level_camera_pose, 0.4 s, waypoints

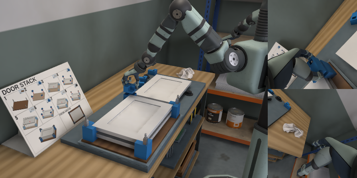R 642 495 1836, 0 100 1, -65 -1 76, 81, tips 12 -11 103, 17 85 105, 4 90 105, -11 90 102. L 3 573 1331, 0 100 1, 90 0 -44, 47, tips 12 -8 105, 20 -68 105, 5 -68 105, -9 -36 47. Base. Camera 716, 1 41 91, 100 -3 0
R660624709500600501435499576081t500500500i500500500m500500500r500500500 L501643583500600501590500456047t500500500i500500500m500500500r500500500 B500500500

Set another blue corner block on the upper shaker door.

R660624709500600500435500576081i500503499 L501647583500600501590500456049t500501500i500499500m500499500
